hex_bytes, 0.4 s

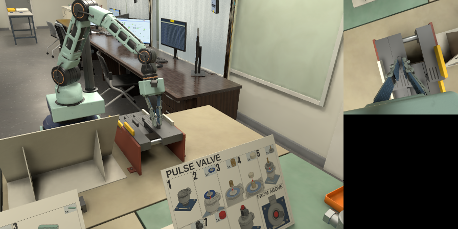R -57 536 1082, 15 95 -27, -87 0 -49, 12. Base. Camera 1557, 1 42 91, 100 -2 0

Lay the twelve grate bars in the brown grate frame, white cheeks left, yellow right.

7F57FD81680A8017F9C15800800800
